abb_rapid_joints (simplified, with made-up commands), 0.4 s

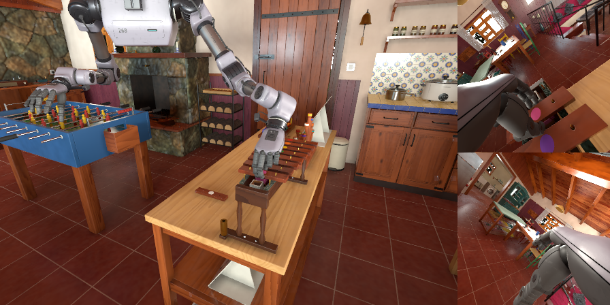R joints -43 6 139 0 -29 0, 330 -279 370, 50 -3 -87, 86 9 49, 96, tips 15 -12 123, 26 105 124, 5 106 125, -16 106 122, -40 102 103. L joints 19 31 66 57 -62 -51, 532 463 222, 0 -1 -100, -86 52 0, 37, tips 15 -21 124, 23 -72 125, 5 -73 126, -12 -43 55, -28 -41 51. Torso joints 711. Base. Camera 1228 326 574, -92 4 -38, 4 100 -1
T_ROB_R: MoveAbsJ [-42.8,5.5,138.9,0.0,-29.4,-0.2], v10, fine, tool0;
T_ROB_R: g_MoveTo 96.0;
T_ROB_R: Set_thumb [15.0,-12.1,123.1];
T_ROB_R: Set_index [25.9,105.4,124.4];
T_ROB_R: Set_middle [5.0,106.3,125.3];
T_ROB_R: Set_ring [-16.1,106.2,121.7];
T_ROB_R: Set_little [-39.7,102.0,103.2];
T_ROB_L: MoveAbsJ [19.0,30.7,65.7,57.3,-62.3,-50.7], v10, fine, tool0;
T_ROB_L: g_MoveTo 36.6;
T_ROB_L: Set_thumb [14.8,-21.0,124.1];
T_ROB_L: Set_index [22.8,-72.3,125.3];
T_ROB_L: Set_middle [5.0,-72.9,125.7];
T_ROB_L: Set_ring [-11.8,-43.0,55.4];
T_ROB_L: Set_little [-27.8,-40.6,50.6];
Set_torso [711.3];
Set_base [0.0,0.0,0.0];

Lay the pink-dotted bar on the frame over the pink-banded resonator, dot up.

T_ROB_R: MoveAbsJ [-42.9,5.6,138.9,-0.1,-29.3,0.0], v10, fine, tool0;
T_ROB_R: Set_thumb [15.0,-12.0,123.1];
T_ROB_R: Set_ring [-16.1,106.2,121.8];
T_ROB_L: MoveAbsJ [12.0,33.4,79.4,56.9,-64.2,-41.8], v150, fine, tool0;
T_ROB_L: g_MoveTo 37.6;
T_ROB_L: Set_thumb [14.9,-19.6,124.2];
T_ROB_L: Set_index [22.6,-72.1,125.4];
T_ROB_L: Set_ring [-11.8,-41.5,59.4];
T_ROB_L: Set_little [-27.3,-39.1,54.1];
